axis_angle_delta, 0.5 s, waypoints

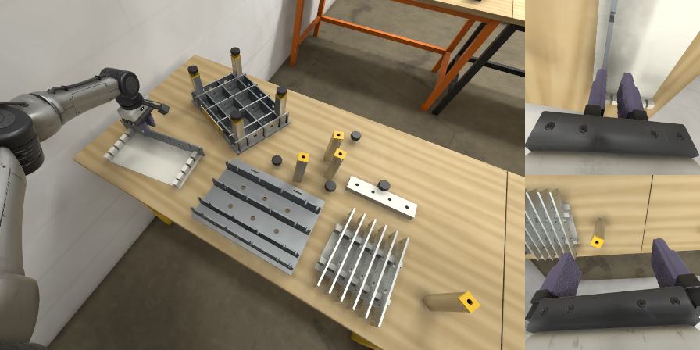R 480 -450 310, 0 0 -100, 0 -100 0, 94. L 563 605 108, 0 0 -100, -100 -2 0, 18. Base. Head 23 60. Camera 221 26 706, 46 19 -87, 39 -92 0

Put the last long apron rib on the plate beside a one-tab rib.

right position: 0.0 0.0 0.0
left position: 1.1 0.1 -4.5; gripper: 1.8
base: 0.0 0.0 0.0
